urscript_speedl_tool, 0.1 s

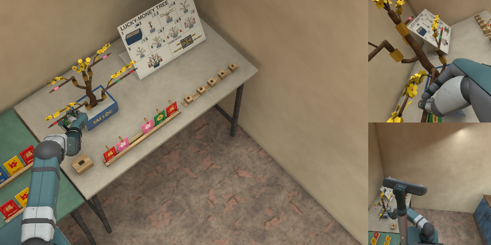R -505 1966 1130, -62 39 68, 78 22 59, 0, tips 15 38 124, 16 53 126, 6 44 66. Base. Camera 2172, 0 88 48, 100 1 0

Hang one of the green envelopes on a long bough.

speedl(in_tool([0.003, 0.002, -0.003, 0.00, 0.00, 0.00]), a=5)
rq_move(255)
set_thumb([0.000, 0.000, 0.000])
set_index([0.000, 0.000, 0.000])
set_middle([0.000, 0.000, 0.000])
set_base([0.000, 0.000, 0.00])
